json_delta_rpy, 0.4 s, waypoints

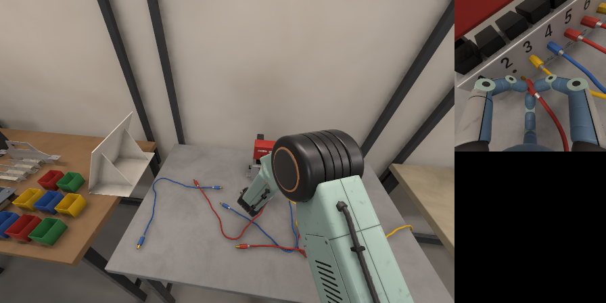R 607 110 916, 79 -33 -52, -61 -44 -66, 14, tips 0 -13 132, 14 7 131, -14 8 131. Base. Camera 54 222 1565, 74 11 -66, 14 -99 0

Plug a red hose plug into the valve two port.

{"arm": {"position": {"x": 5.3, "y": 1.3, "z": 1.9}, "rotation": {"roll": 0.3, "pitch": -0.4, "yaw": -0.6}, "grip": 0.00, "thumb": {"thumb_x": 0.0, "thumb_y": 0.9, "thumb_z": -0.2}, "index": {"index_x": -14.0, "index_y": -2.2, "index_z": -9.1}, "middle": {"middle_x": 14.1, "middle_y": -3.0, "middle_z": -10.0}}, "base": {"forward": 0.2, "left": -0.1, "turn_left": 0.0}}
